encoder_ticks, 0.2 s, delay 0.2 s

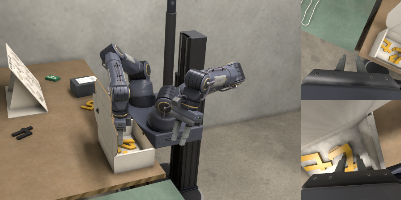R joints -49 73 31 55 -39 79 98, 327 298 25, 0 0 -100, -32 -95 0, 31. L joints -37 -43 -55 90 -52 84 -12, 205 605 180, 32 12 -94, 34 -94 0, 30. Torso joints 403. Base. Camera 709 1549 844, -34 -83 -43, -93 37 2
1490,2883,2397,2678,1605,2942,3168,31,1626,1558,1420,3070,1457,3001,1914,30,403,0,0,2048

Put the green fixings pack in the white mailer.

1469,2852,2425,2597,1612,3050,3145,31,1626,1559,1420,3069,1457,3001,1914,30,403,0,0,2048
